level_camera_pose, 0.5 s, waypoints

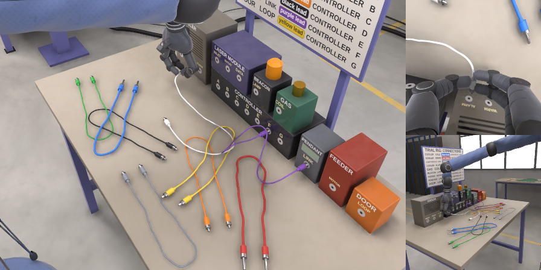R -73 799 1109, 5 100 7, -73 -1 69, 4, tips 0 -15 159, 15 9 160, -15 13 161. Base. Camera 874, 0 70 71, 100 0 0
R482700527505600507427499569004t500500500i500500500m500500500 B500500500

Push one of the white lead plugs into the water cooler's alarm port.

R486707533507600505442500581000t500513492i500490494m500488494
